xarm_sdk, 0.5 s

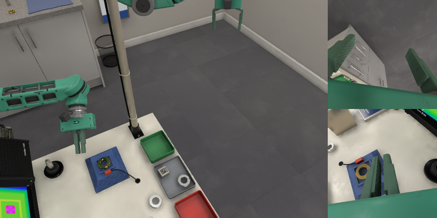R 216 -322 1007, 37 -77 -52, -90 -43 0, 7. L 606 409 1145, 13 -13 -98, 99 3 13, 104. Base. Camera 612 -616 1711, -19 62 -76, 96 28 -1
right.set_servo_cartesian([216.2, -321.8, 1007.3, 179.7, -58.6, -64.2])
right.set_gripper_position(61)
left.set_servo_cartesian([606.3, 409.1, 1144.6, 172.5, 7.5, 90.6])
left.set_gripper_position(850)
base.move(0.0, 0.0, 0.0)

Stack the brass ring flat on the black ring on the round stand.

right.set_servo_cartesian([266.4, -287.8, 994.1, 179.9, -58.6, -50.3])
right.set_gripper_position(461)
left.set_servo_cartesian([606.3, 409.0, 1144.5, 172.5, 7.5, 90.6])
base.move(0.2, 0.1, 0.0)
